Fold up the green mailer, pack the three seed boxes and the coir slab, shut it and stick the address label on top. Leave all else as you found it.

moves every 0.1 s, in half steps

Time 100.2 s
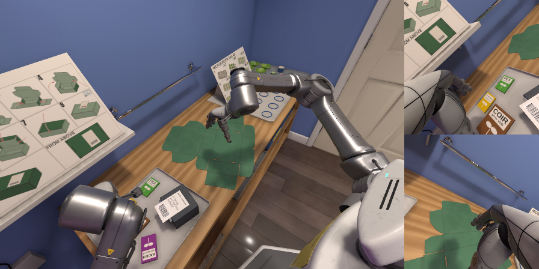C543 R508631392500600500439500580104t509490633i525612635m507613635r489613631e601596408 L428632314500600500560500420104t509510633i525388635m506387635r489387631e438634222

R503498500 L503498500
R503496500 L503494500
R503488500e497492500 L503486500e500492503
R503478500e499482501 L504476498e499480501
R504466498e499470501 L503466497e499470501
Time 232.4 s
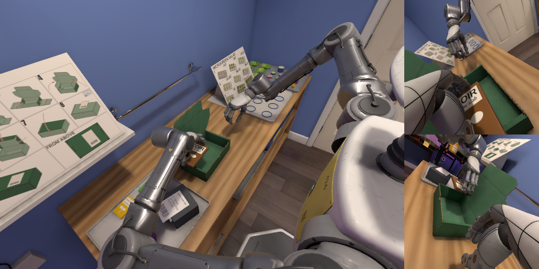C543 R532659443481598492410479461027t515529634i525572636m507573635r489572631e631564441 L483658389505600505446507416104t507522627i525380630m507380632r489380628e451621279

L563502582t497487504i500510503
L563502582503498501500t497487504
L548520560t497487504r500503501
L523544528t497487504
L502566503t497487504
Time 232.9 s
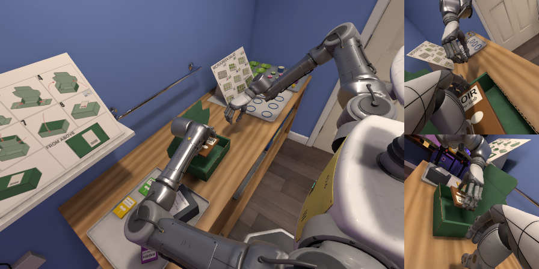C543 R532659443481598492410479461027t515529634i525572636m507573635r489572631e631564441 L494664404504600505446507416104t507522627i525380630m507380632r489380628e459624296

L496572493t497487504
L497572495t497487504
L501570497t497487504
L501558497t497487504
L501540497t497487504
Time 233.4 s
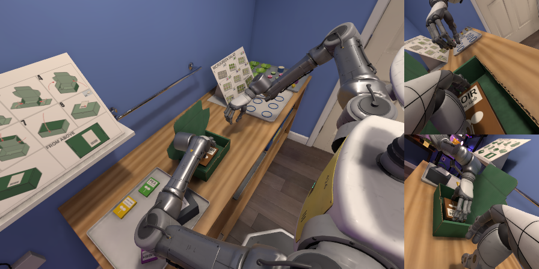C543 R532659443481598492410479461027t515529634i525572636m507573635r489572631e631564441 L494682404504600506446507416104t507522627i525380630m507380632r489381628e463633294

L500528496t497487504
L499524498t497487504
L501516497t497487504
L501506497t497487504
Lt497486504
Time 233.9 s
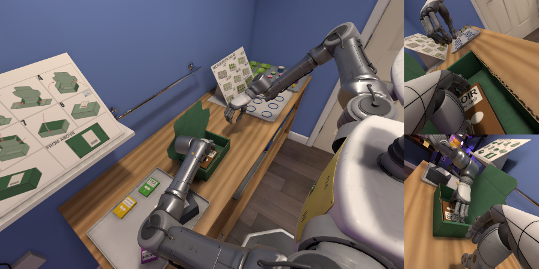C543 R532659443481598492410479461027t515529634i525572636m507573635r489572631e631564441 L494686404503600506446507416104t507523627i525381630m507381632r489381628e464636294

Lt497486504
Lt497487504i499509503
Lt499494502i500504501m500503500r500501500
Lt500501500i500501500m500501500r500499500
Li500499500m500499500
Lt500502500i500499500m500499500r500499499
Li500499499m500499499
Lt500502499i500499498m500499498r500498498
Lt500505496i500494496m500495496r500494496
Lt500506492i500492494m500491493r500491494
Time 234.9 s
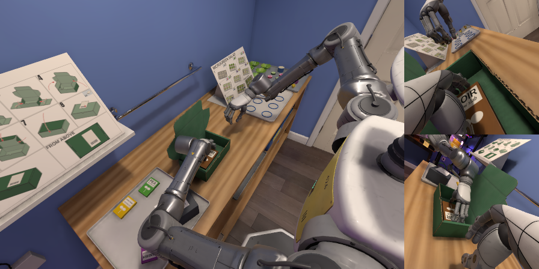C543 R532659443481598492410479461027t515529634i525572636m507573635r489572631e631564441 L494686404503600506446507416104t507527625i525377628m507377629r489377625e464636294

Lt500504494r500492494
Lt500504494
Lt499508494m499499499
Lt499508495i499499500
Lt499507496
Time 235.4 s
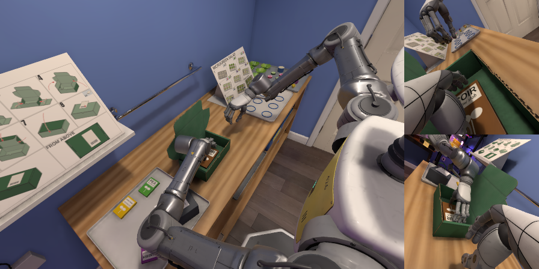C543 R532659443481598492410479461027t515529634i525572636m507573635r489572631e631564441 L493686404503600505446506416104t508516626i525370623m506370624r489369620e464635294

Lt499506497
Lt499504498
Lt500503499
Lt500501499
Lt500501499
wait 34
Lt500501500
L503502498
hold
hold
L502490496
L502470496
L502436499t499507497
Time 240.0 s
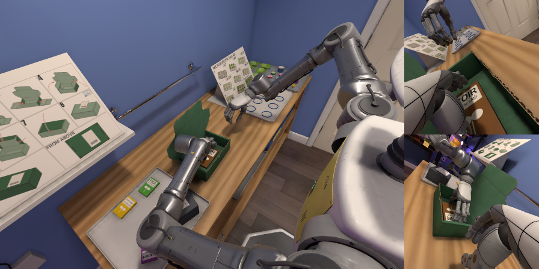C543 R532659443481598492410479461027t515529634i525572636m507573635r489572631e631564441 L494683404504600506446507416104t508516627i525370623m506370624r489369620e464635294

L499404498t498513495
L501388497t498513497
L501384497t498511498r500501500
L484412477t501495504i500504503m500504503r500504503
L458456443t501490505i500507506m500507506r500508506
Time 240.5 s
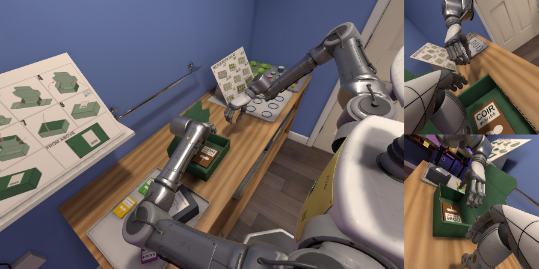C543 R532659443480598492410479461027t515529634i525572636m507573635r489572631e631564441 L493658403503600507446507416104t507523627i524370624m506370624r489370620e457623294

L442488418t501491504i500510507m500510507r500510507
L435498410497500499500i500511507m500511507r500511507e466490416
L435500410t500500499i500511506m500511506r500511506e469486418
L436500412i500506503m500505503r500505503
L438500411t500499500i500506503m500505502r500504502
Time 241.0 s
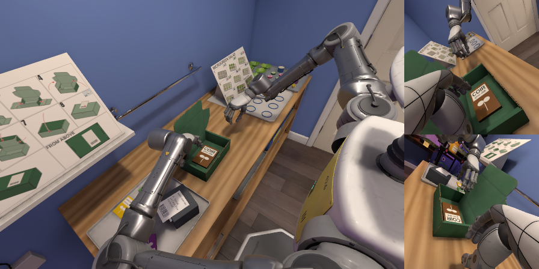C543 R532659443481598492410479461027t515529634i525572636m507573635r489572631e631564441 L479656384504600506447507416104t508514631i524385633m506385634r489385630e449620272

L436498412498498501500t500497502r500503501
L435500410t500497502
L435500410t500496502
L437500409497500499500t500497501i500501500m500501500
L436500412t500492502i500504501m500503500
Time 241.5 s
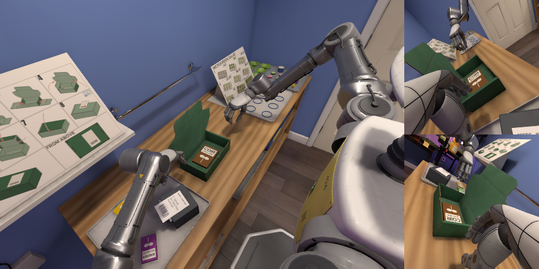C543 R532659443481598492410479461027t515529634i525572636m507573635r489572631e631564441 L461656359503600506447507415104t509511633i524390636m506388635r489388631e446617249

L432500442501500506500t500499500i500499499m501500500
L426506487510500517500t500492502i501500500m500502500
L422508521514500524500t500502500i501494498m500499500
L421510531516498528500
L422510533518498527500
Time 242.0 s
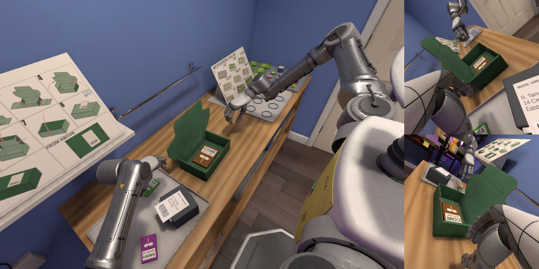C543 R532659443481598492410479461027t515529634i525572636m507573635r489572631e631564441 L441657356489598514447506416099t509507634i525394637m506390635r489388631e447616244

L423510530519498529500m500499500
L441506522515500522500
L473504509507500512500
hold
hold
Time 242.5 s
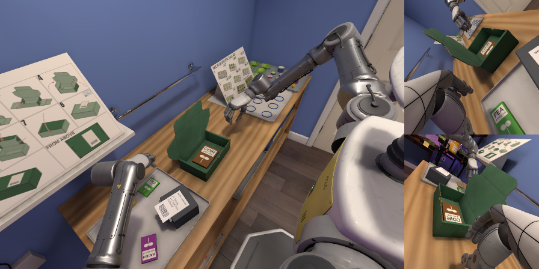C543 R532659443481598492410479461027t515529634i525572636m507573635r489572631e631564441 L429659362475594523446506416101t509508634i525394637m506389635r489388631e447618246

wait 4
L501498497
hold
hold
hold
Lt500501500
hold
Lt500501500i500494498m500499500r499499500
Lt500501500
Lm500499500r500499500
Lm500499500r500499500
hold
hold
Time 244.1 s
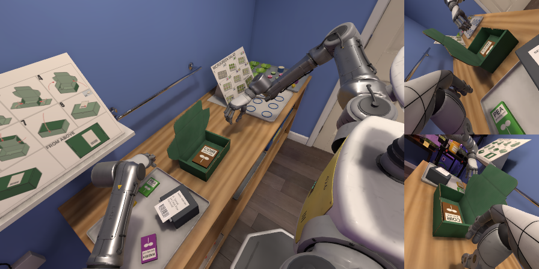C543 R532659443481598492410479461027t515529634i525572636m507573635r489572631e631564441 L429659362474594523446506416104t509510633i525392636m506387635r489387631e447618246

L499536498495502491500t500499500m500501500r500501500
L496574498487502482500
L497594499483502478500
L496588500483502478500
L497566499485502481500
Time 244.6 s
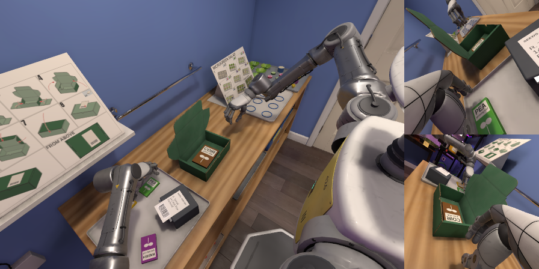C543 R532659443481598492410479461027t515529634i525572636m507573635r489572631e631564441 L428676361489599513446505416103t509509633i525392636m506388635r489388631e449623254

L499540498487502485500
L500526500489500485500
L498522501489500485500e502496540
L500514500492500491500
L499504498i500497499
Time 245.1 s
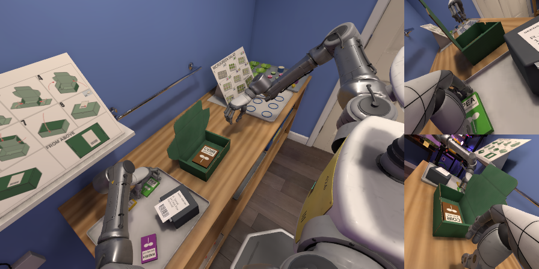C543 R532659443481598492410479461027t515529634i525572636m507573635r489572631e631564441 L428684361502600503445504416103t509509633i525392636m506388635r489388631e449624263

hold
Lt501496501m500501500r500502500
Lt501493501i500500499m500505500r500505500
Lr500505500
Lt501495500m500505500r500505500
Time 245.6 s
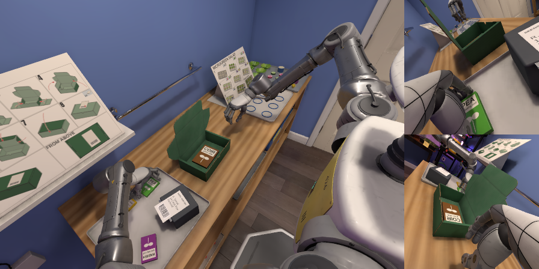C543 R532659443481598492410479461027t515529634i525572636m507573635r489572631e631564441 L428685361502600503445503416097t509506634i524394637m506391635r489391631e449624263

Lt501495500i501497498m500505500r500505500
Lt501494500i501496498m500505500r500505500
Lt501493501i501491498m500505500r500505500
Lt501493501m500505500r500505500
Lt501493501m500505500r500505500
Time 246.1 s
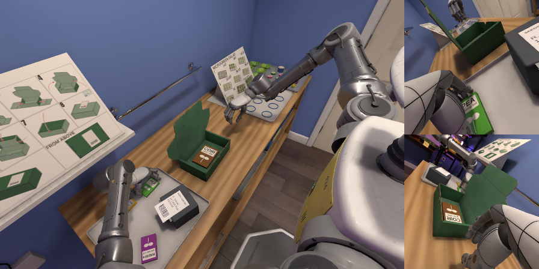C543 R532659443481598492410479461027t515529634i525572636m507573635r489572631e631564441 L428684361502600503445503416088t510500634i525391636m506400635r489400631e449624263

Lt501495500m500505500r500505500
Li499500500m500501500r500498500
Lt500488501i499504501m500502500r500497500
Lt501480501i499508502m500503500
Lt501481501m500505500r500501500
Lt500483500i500503500m500508499r500503500
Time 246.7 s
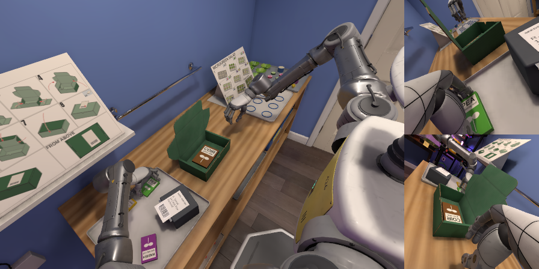C543 R532659443481598492410479461027t515529634i525572636m507573635r489572631e631564441 L428684361501600503445503416082t511496634i524397638m506399636r489399631e449624263

Lt500484500m500509499r500504500
Lt500484500
Lt500483500
Lt500483500r500502500
L501504497t500483500i501500500
Lt500483500
Lt500483500
Lt499483500
Lt499483500
L502500496503500501500t499483500
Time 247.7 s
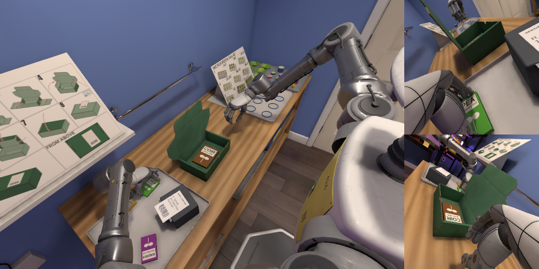C543 R532659443481598492410479461027t515529634i525572636m507573635r489572631e631564441 L428684361501600502445503416081t511497634i524398638m506400635r489400631e449624263

L504482495511500512500t499483500
L506458494520500523500t499483500
L505432493524500530500t499483500
L507426492523500528500t499483500m500508500
L504450495515500519500t499483500
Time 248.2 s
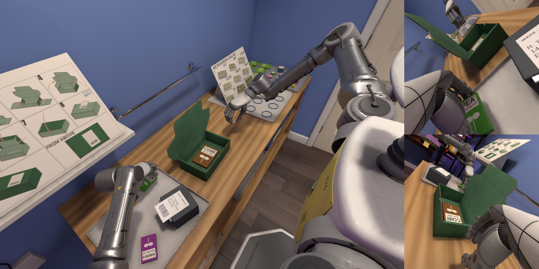C543 R532659443480598492410479461027t515529634i525572636m507573635r489572631e631564441 L428671361480596519445505417081t511496634i525398638m506400635r489400631e448622250

L502482496t499483500
L500498500t499483500
Lt499484500
L501494497t499484500
L502472496504502502500t499484500
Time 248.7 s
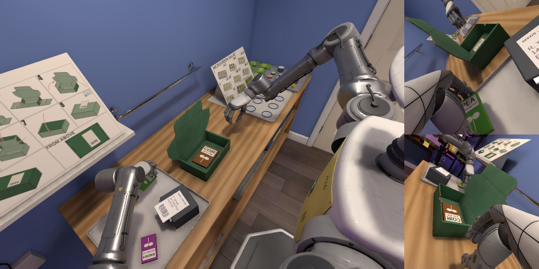C543 R532659443481598492410479461027t515529634i525572636m507573635r489572631e631564441 L428670361479596520445505417081t511496634i525398638m506400635r489400631e448622248

L502450496506502506500t499484500
L502438496507500508500t499484500
L509442495t499484500
L533460486494500494500t498484500
L561480474487500485500t498484500
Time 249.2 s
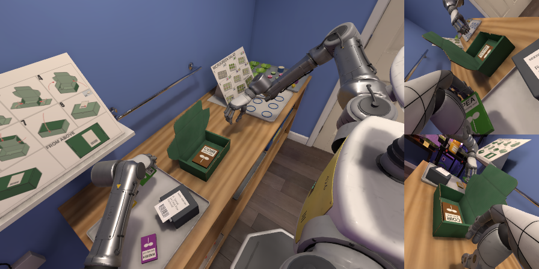C543 R532659443481598492410479461027t515529634i525572636m507573635r489572631e631564441 L433657359479596520444505417081t511496634i525398638m506400635r489400631e447617245

L576490468483500478500t498484500i499500500e497484490
L580492466483498475500t498484500e497484490
L581492465482500473500t498484500
L582494474482500476500t498484499i500501500
L574498513488500484500t498484499
